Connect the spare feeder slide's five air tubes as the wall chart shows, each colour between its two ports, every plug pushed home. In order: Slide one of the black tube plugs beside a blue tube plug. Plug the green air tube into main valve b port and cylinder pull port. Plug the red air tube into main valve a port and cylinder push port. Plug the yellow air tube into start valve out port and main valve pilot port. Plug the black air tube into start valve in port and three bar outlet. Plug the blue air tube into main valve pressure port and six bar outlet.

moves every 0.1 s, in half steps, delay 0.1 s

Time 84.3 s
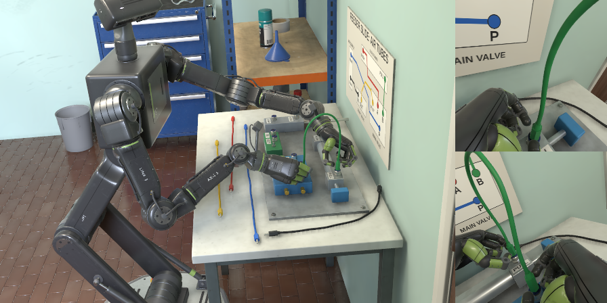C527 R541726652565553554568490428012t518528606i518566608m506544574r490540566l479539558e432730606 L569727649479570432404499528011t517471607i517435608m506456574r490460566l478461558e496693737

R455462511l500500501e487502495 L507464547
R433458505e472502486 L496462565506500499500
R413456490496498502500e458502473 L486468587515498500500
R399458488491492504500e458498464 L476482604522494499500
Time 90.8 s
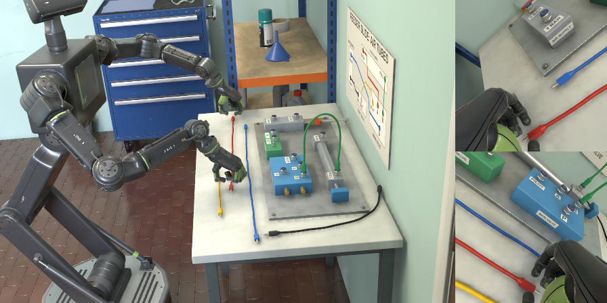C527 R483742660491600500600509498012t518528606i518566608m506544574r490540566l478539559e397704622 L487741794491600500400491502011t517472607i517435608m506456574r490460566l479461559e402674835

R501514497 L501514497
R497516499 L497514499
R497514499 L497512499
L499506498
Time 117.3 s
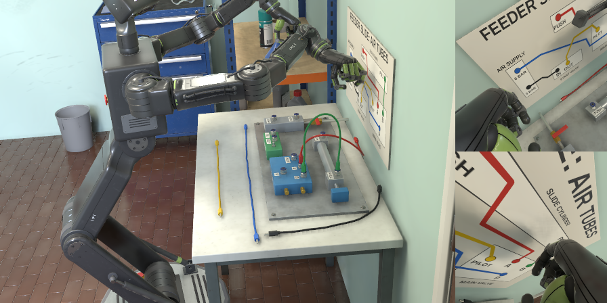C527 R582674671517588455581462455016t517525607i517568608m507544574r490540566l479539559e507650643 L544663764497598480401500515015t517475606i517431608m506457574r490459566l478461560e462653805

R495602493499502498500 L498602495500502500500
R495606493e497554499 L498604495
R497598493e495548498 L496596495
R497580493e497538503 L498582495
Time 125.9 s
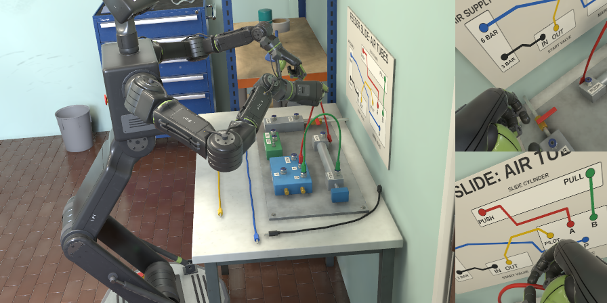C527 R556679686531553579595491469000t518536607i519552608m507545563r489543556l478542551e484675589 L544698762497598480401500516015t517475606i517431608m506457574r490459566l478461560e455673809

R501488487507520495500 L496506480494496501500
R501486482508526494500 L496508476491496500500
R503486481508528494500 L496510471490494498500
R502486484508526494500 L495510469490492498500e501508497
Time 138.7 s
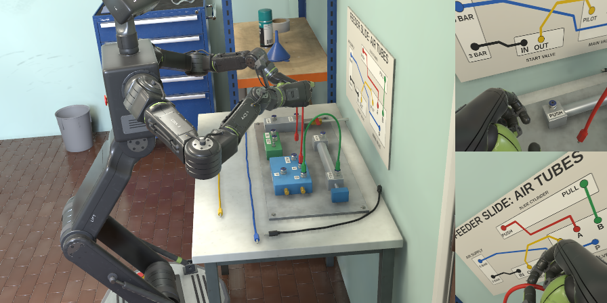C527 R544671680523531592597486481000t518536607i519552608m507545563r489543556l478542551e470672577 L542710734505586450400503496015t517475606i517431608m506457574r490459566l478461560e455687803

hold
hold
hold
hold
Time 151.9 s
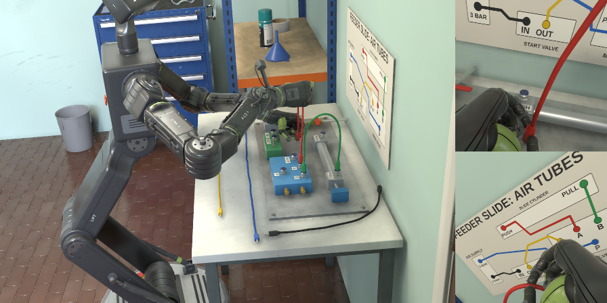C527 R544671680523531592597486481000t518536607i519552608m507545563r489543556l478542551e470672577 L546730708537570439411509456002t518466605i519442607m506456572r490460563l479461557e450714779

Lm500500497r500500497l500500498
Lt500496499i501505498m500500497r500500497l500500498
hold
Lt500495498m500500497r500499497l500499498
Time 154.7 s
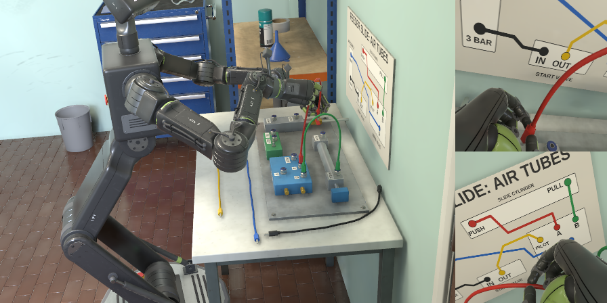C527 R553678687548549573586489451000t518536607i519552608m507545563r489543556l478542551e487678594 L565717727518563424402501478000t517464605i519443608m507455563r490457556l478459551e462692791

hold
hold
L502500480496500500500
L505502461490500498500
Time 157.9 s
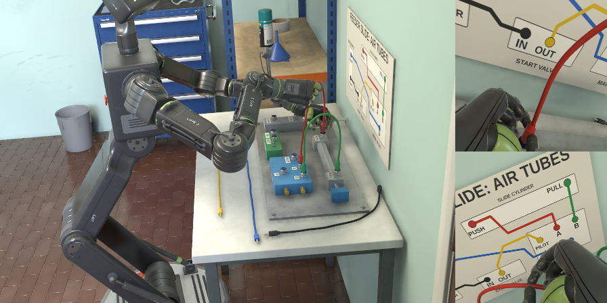C527 R553677687548549573586489451000t518536607i519552608m507545563r489543556l478542551e487678594 L568725713519553418402502478000t518464605i518443608m507455563r490457556l478458551e465699780

L492542506
L491548504t501479488i504521486
L492542506
hold
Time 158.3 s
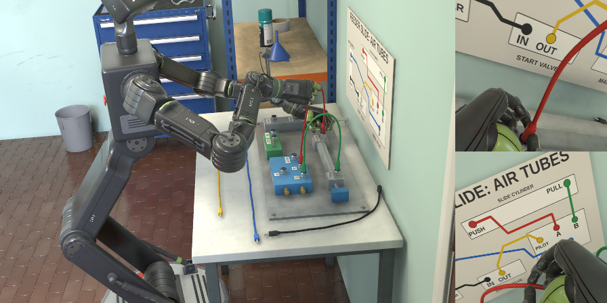C527 R553677687548549573586489451000t518536607i519552608m507545563r489543556l478542551e487679595 L568727713520553417402503478000t520464604i519443607m507455563r490457556l478458551e465699779

L493534505
hold
L493532505
L493522505
L495510504
L496498502502500504500
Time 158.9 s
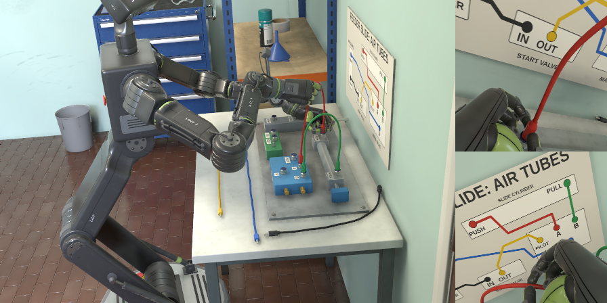C527 R553677687548549573586489451000t518536607i519552608m507545563r489543556l478542551e487679595 L568728713520553418402503478000t521464604i519443607m507455563r490457556l478458551e465699779

L498488501
L498488501
hold
Lt502479487i505522484
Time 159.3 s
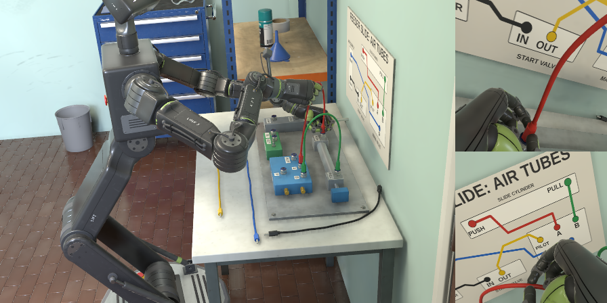C527 R554678687548549573586489451000t518536607i519552608m507545563r489543556l478542551e487679595 L568727713519555418402501478000t519464605i519443608m507455563r490457556l478458551e465699780

hold
Lt502484491i504517489
L498496501t500494497i501507497
L496498502t500501500i500499500
L496500502t500503500i500497500
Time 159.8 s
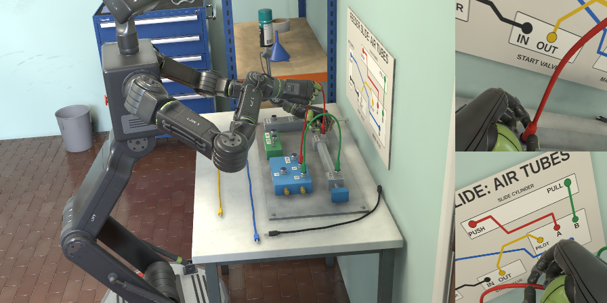C527 R553677687548549573586489451000t518536607i519552608m507545563r489543556l478542551e487679594 L568727713519554418402502478001t519465605i518443609m507455563r490457556l478458551e465699780

Lt500505500i500496499
Lt499508501i499492499m500501505r500501502l500502503
Li499494499m500501506r500502506
Lt499501501m500500506r500501505l501502506
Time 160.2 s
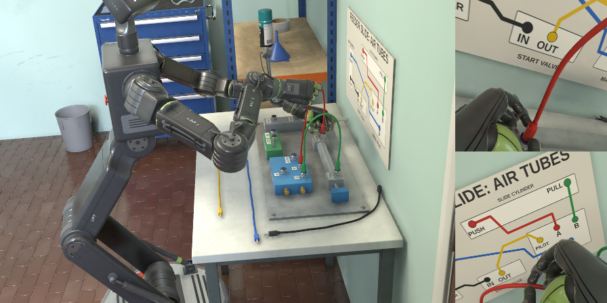C527 R553678687548549573586489451000t518536607i519552608m507545563r489543556l478542551e487679594 L568727713519554418402502478011t518472606i518435608m507456566r490458557l478459552e464699780

Li500500499m500500506r500501503l501501503
Li500501500m500501505r500500502
Lr500500502l500500502
Lr500500502
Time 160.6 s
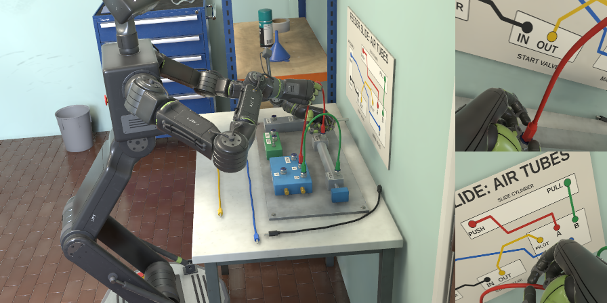C527 R553677687548549573586489451000t518536607i519552608m507545563r489543556l478542551e487679594 L568727713519554418402502478011t518472607i517434608m507457573r490459563l479461556e464699780

Rt500507496i501494496m500499503r500499502l500499501 Lr500500502
Rt500499499i500505498m499499506r500498506l501498505 Lr500500502l500500502
Rt500493501i499512500m499499509
Rt500491502i499513500m500500507l501499506 Lr500501501
Ri499509501m500500505r500500502
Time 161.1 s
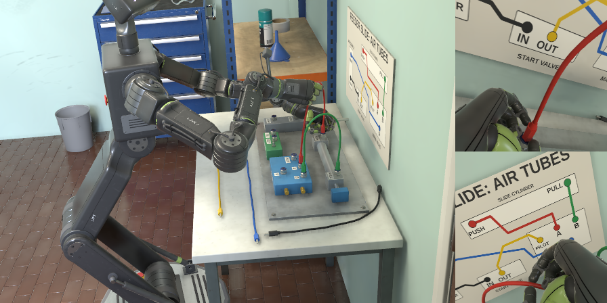C527 R553677687548549573586489451002t518534606i519558607m506544569r490541561l479540555e487679594 L568727713519554418402502478010t517471607i517435608m507457574r490459565l478461559e464699780

Rt499498499i499503500m500500503r500500502l500500503 Ll501500500
Rt500500499r500500502
Rr500500502
Rr500500502
L497496503
R496490502 L494492516
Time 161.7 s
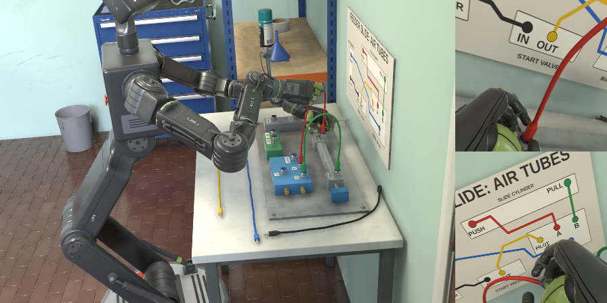C527 R553677687548549573586489451012t518528607i517566608m506543574r490540565l478539559e487679594 L568727713519554418402502478010t517471607i517435608m507457574r490460566l479461559e464699780

R496482500 L489486531
R496476500 L487478541
R495472498 L484466544501500502500
R495472498 L475454552511500504500
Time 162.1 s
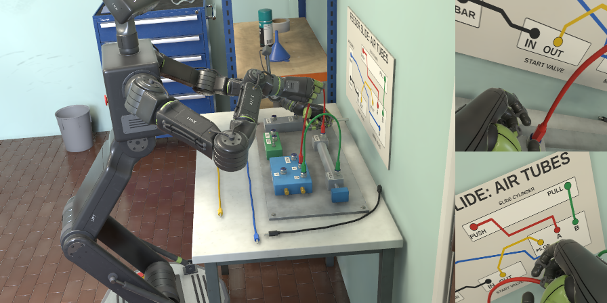C527 R553675687548549573586489451012t518528607i517566608m506543574r490540566l478539559e487677594 L566725719519554418402502478010t517471607i517435608m507457574r490460566l479461559e463698784

R495474498 L462450562523502507500
R492472497 L448458571535504511500e479446568
R489474496 L439466575546504515500
R486474493 L437470576548504516500
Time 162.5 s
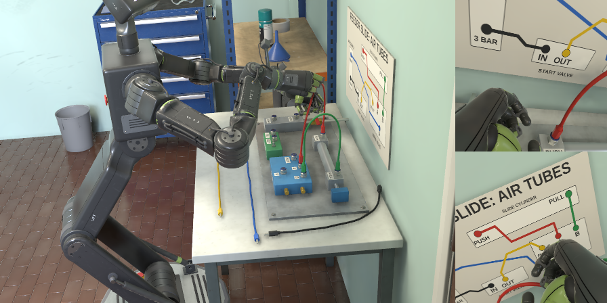C527 R552669686548549573586489451012t518528607i517566608m506543574r490540566l478539559e488675594 L559716732516567428402500479010t517471607i517435608m507457574r490460566l479461559e458691797

R483478490 L437472571547504517500
R479480487 L443476564542504517500
R477484486e493486488 L452480554536504513500
R478488490e493486484 L464486542529504511500
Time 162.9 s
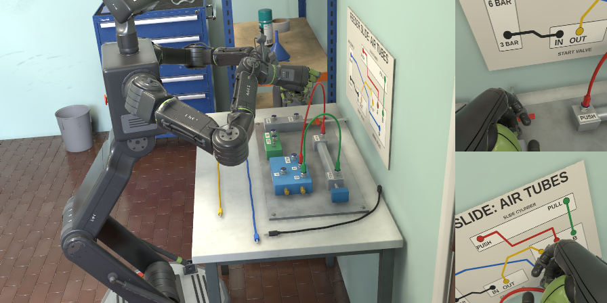C527 R549665684548549573586489451012t518528607i517566608m506543574r490540566l478539559e487673592 L546711749506589455402497480010t517471607i517435608m507457574r490460566l479461559e454679807

R483492492e494492487 L474490531521502508500
R489494496e498498495 L483494516513502505500
hold
L498496501500500500500
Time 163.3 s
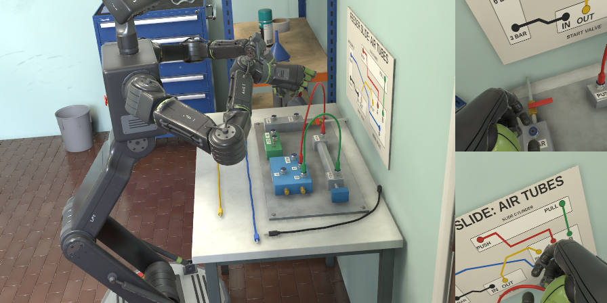C527 R546663682548549573586489450012t518528607i517566608m506543574r490540566l478539559e486671590 L540710757501595470402495480010t517471607i517435608m507457574r490460566l479461559e452675810

L500498500
hold
B494500498
L497498499 B484499494
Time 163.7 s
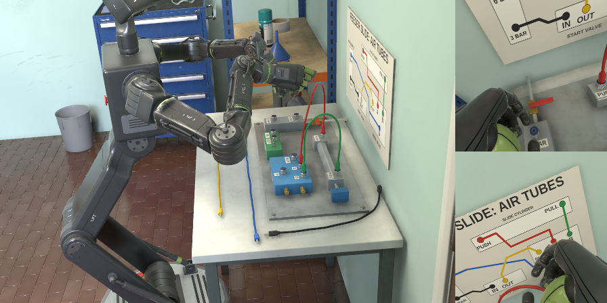C527 R546663682548549573586489451012t518528607i517566608m506543574r490540566l478539559e486671590 L540710757501595470402494480010t517471607i517435608m507457574r490460566l479461559e452675810

B472498491
B461497487
B451497484
B444497482
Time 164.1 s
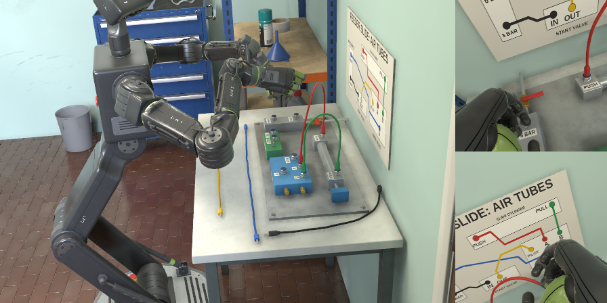C527 R535663676550549571585489448012t518528607i517566608m506543574r490540566l478539559e472670585 L532710751500595470402494483010t517471607i517435608m507457574r490460566l479461559e444675807

B439497480
R501500502 B436497479
B434497478
B436497479
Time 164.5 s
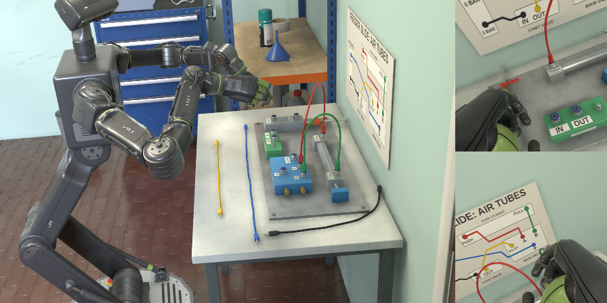C527 R508663662554549568582489443012t518528607i517566608m506543574r490540566l478539559e441670575 L509710737498595470401494489010t517471607i517435608m507457574r490460566l479461559e426675798

B440497480
B445497482
B453497484
B462498487
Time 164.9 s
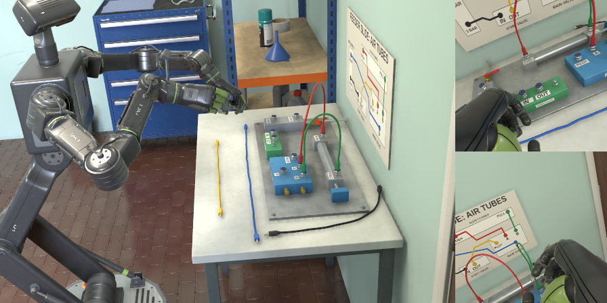C527 R480663649558549565578489439012t518528607i517566608m506543574r490540566l478539559e408671567 L485709724497595470400495495010t517471607i517435608m507457574r490460566l479461559e407675790

B473498491
B484499495
hold
hold
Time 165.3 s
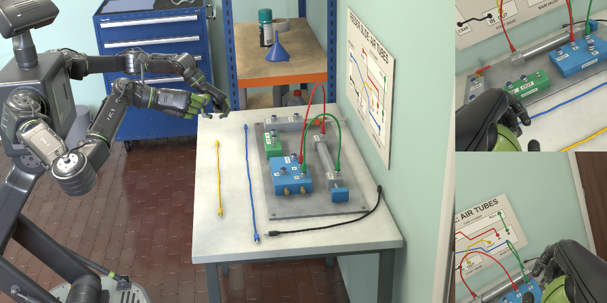C527 R466663644560549563576489436012t518528607i517566608m506543574r490540566l478539559e392671564 L474709718496595470400495498010t517471607i517435608m507457574r490460566l479461559e397675786

hold
hold
hold
hold
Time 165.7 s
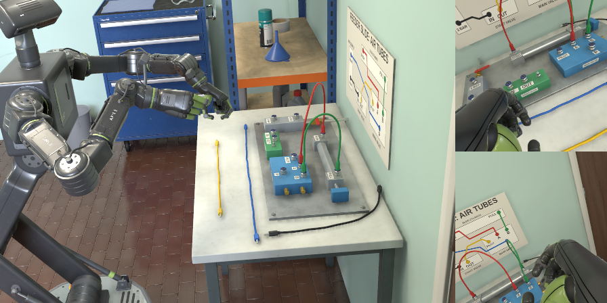C527 R468664644560549563576489436012t518528607i517566608m506543574r490540566l478539559e392671564 L475710719495595470400494498010t517471607i517435608m507457574r490460566l479461559e397675787

hold
hold
hold
hold
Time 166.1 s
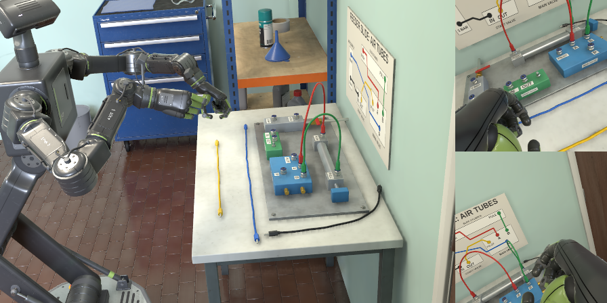C527 R467663644560549563576489436012t518528607i517566608m506543574r490540566l478539559e392671564 L474710719495595470400495498010t517471607i517435608m507457574r490460566l479461559e397675787

R498516495493496503500 L496504506502500499500
R500536489484490509500 L492510512504500500500
R504560483475484513500 L490518517507500501500
R506580480468478516500 L492524521509502500500
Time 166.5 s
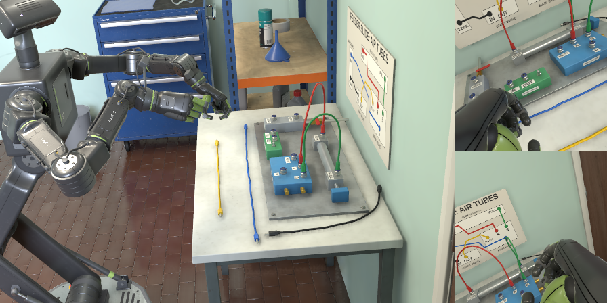C527 R467667643556555562579488440012t518528607i517566608m506543574r490540566l478539559e390671563 L474711720495596472400494498010t517471607i517435608m507457574r490460566l479461559e397675787

R507592475463476520500 L490532528512502501500
R508598474461474521500e491492493 L488538532512502503500
R509600476461474521500 L487542536514500503500
R507600477459474522500 L488542538515500500500
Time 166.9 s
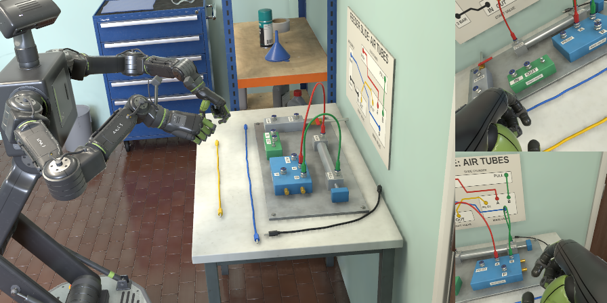C527 R468688638536577553590487458012t518528607i517566608m506543574r490540566l478539559e386670560 L472718726494598479400493498010t517471607i517435608m507457574r490460566l479461559e395676789

R506600478459474522500 L487542536514502503500
R507600477459474522500 L486540532514502503500
R507600477461474521500 L489534529512502501500
R506598480463474520500e528510525 L490530526512502501500
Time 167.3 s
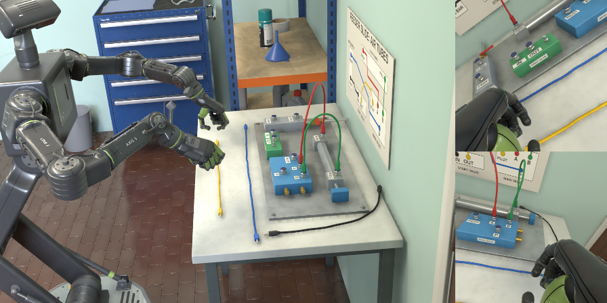C527 R469711631513594532598493480012t518528607i517566608m506543574r490540566l478539559e388672562 L470728734492599490400492498010t517471607i517435608m507457574r490460566l479461559e392678791

R505588482466478517500e529508527 L492526526509500500500
R504574485470482515500 L492522521507500501500
R501558488477486512500 L492518517507500501500
R500542491484488507500 L494514511
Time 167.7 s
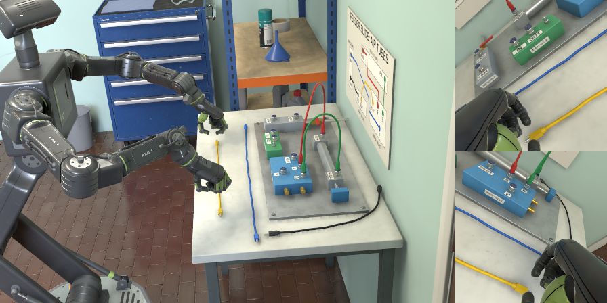C527 R470731626496600508600505497012t518528607i517566608m506543574r490540566l478539559e394674567 L469734740491600497400491498010t517471607i517435608m507457574r490460566l479461559e390679792

R499522494491494504500 L496506506502500499500
hold
hold
hold
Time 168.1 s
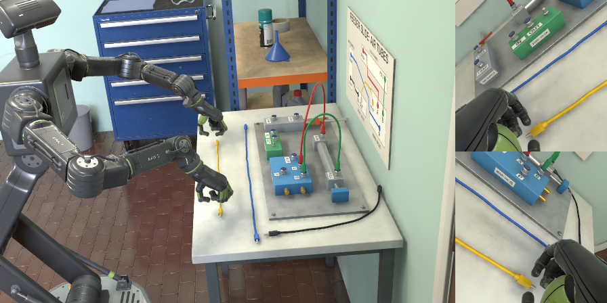C527 R470737625491600500600509502012t518528607i517566608m506543574r490540566l478539559e396676569 L468736742491600499400491498010t517471607i517435608m507457574r490460566l479461559e389680792

hold
hold
R499496498 L499496498
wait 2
L497498499
hold
R500500500 L500500500
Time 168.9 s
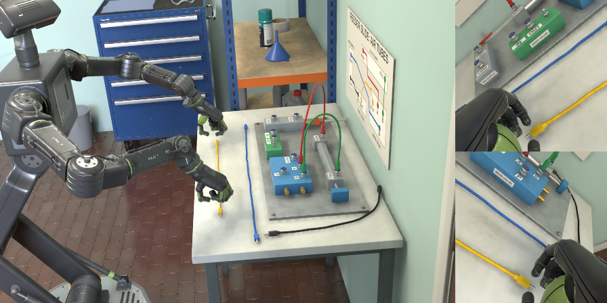C527 R471737624491600500600509502012t518528607i517566608m506543574r490540566l478539559e396676569 L468736741491600499400491498010t517471607i517435608m507457574r490460566l479461559e389680792

R505514502498498501500 L506512499
R512528503498496501500 L513526501
R514532503 L516530502503498501500
R512528501499498498500 L512524501
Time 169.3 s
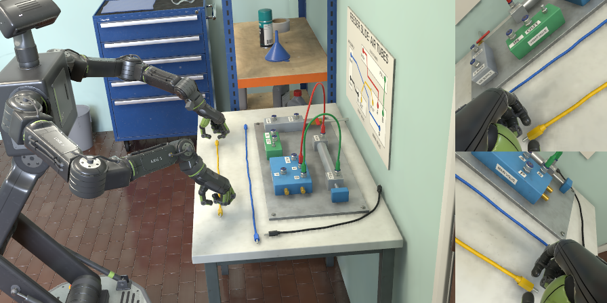C527 R473741625491600499600509504012t518528607i517566608m506543574r490540566l478539559e397677571 L470740741491600500400491498010t517471607i517435608m507457574r490460566l479461559e390681791

R504522500 L504518500
R500516500 L501516502
R497514499500500500500 L498514501499500498500
R498514501 L497514499e503502497
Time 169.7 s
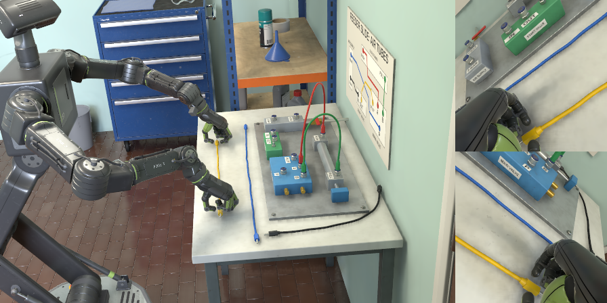C527 R474746625491600499600509504012t518528607i517566608m506543574r490540566l478539559e398680573 L472744741491600500400491497010t517471607i517435608m507457574r490460566l479461559e392683789

R498508501
hold
hold
Rt500505500i501496501 Lt500495500i500504501
hold
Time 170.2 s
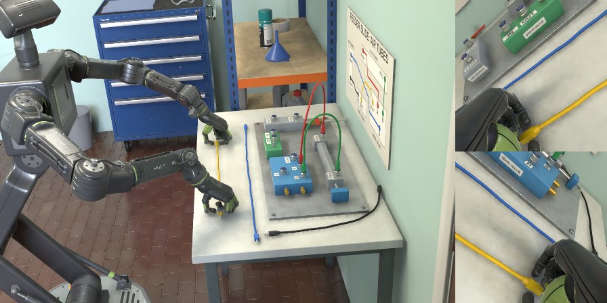C527 R474748625492600499600508504012t518528607i517565607m506543574r490540566l478539559e398680573 L472746741492600500400492497010t517471607i518435607m507457574r490460566l479461559e392684789

Ri501496501 Li501505501
Ri500495500 Li501505500
Rt500501499i500495500 Lt500499500i501505500
Rt500502499i500498500 L497502499t500502499i500501499
